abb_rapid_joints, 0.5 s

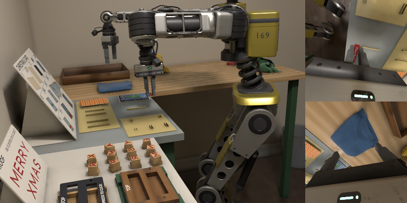R joints 92 15 -89 26 -90 93 -169, 628 -244 149, -1 0 -100, 0 -100 0, 110. L joints 94 30 -108 113 -90 77 16, 361 88 63, -4 4 -100, 92 40 -2, 14. Torso joints 405. Base. Camera 100 1323 419, 19 -94 -30, -98 -19 -5
T_ROB_R: MoveAbsJ [92.1,15.0,-89.4,26.2,-90.1,92.6,-168.9], vmax, fine, tool0;
T_ROB_R: g_MoveTo 109.7;
T_ROB_L: MoveAbsJ [94.3,29.5,-107.5,113.2,-90.4,77.0,16.2], vmax, fine, tool0;
T_ROB_L: g_MoveTo 14.2;
Set_torso [405.3];
Set_base [0.0,0.0,0.0];

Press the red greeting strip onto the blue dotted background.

T_ROB_R: MoveAbsJ [91.9,15.0,-89.5,26.1,-90.1,92.4,-168.9], vmax, fine, tool0;
T_ROB_L: MoveAbsJ [89.7,10.6,-104.0,92.0,-90.6,75.6,13.5], vmax, fine, tool0;
T_ROB_L: g_MoveTo 9.0;
